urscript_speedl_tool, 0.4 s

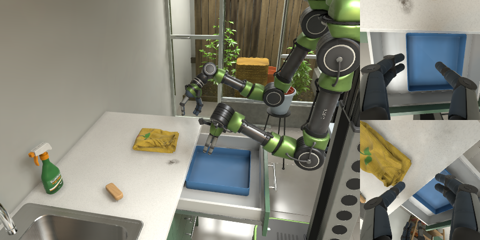R 19 729 1342, -21 96 -17, 82 27 51, 61, tips 0 -40 146, 12 39 147, -12 38 147. L 100 764 1085, -27 95 14, 31 -5 95, 63, tips 0 41 145, 12 -39 146, -12 -39 146. Base. Camera 994, -2 50 87, 100 5 0

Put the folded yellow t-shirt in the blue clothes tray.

speedl(in_tool([0.020, -0.040, 0.047, -0.04, 0.02, 0.02]), a=5) # right
rq_move(122) # right
set_thumb([0.000, -0.003, 0.000]) # right
set_index([0.000, 0.003, 0.000]) # right
set_middle([0.000, 0.002, 0.000]) # right
speedl(in_tool([0.134, -0.022, 0.050, 0.02, -0.10, -0.66]), a=5) # left
rq_move(115) # left
set_thumb([0.000, 0.003, 0.000]) # left
set_index([0.000, -0.007, 0.000]) # left
set_middle([0.000, -0.007, 0.000]) # left
set_base([0.000, 0.000, 0.000])
